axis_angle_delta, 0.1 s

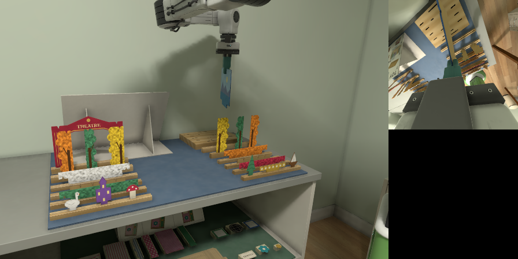R 650 -433 360, 0 0 -100, -74 -68 0, 1. Base. Camera -15 637 427, 59 -76 -26, -78 -62 3

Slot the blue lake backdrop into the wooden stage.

position: 0.6 -0.1 0.1; rotation: 0.00 0.00 -1.00 18.5; gripper: 0.0
base: 0.0 0.0 0.0
